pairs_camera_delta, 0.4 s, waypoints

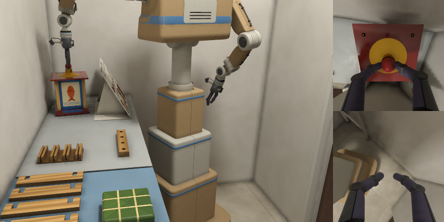R 272 -54 1872, -25 75 61, 64 -35 68, 21, tips 0 -19 146, 0 19 147. L -534 -248 1630, -3 94 34, -37 -33 87, 23, tips 0 20 146, 0 -20 146. Base. Camera 1341, 2 -95 -32

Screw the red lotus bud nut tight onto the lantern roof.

R: position x=+0 y=+0 z=+0 grip=-1 index index_x=+0 index_y=+0 index_z=+0 | L: position x=+0 y=+0 z=-1 rotation rx=-1.8 ry=+46.1 rz=+16.5 grip=-15 thumb thumb_x=+0 thumb_y=-22 thumb_z=-9 index index_x=+0 index_y=+29 index_z=-13
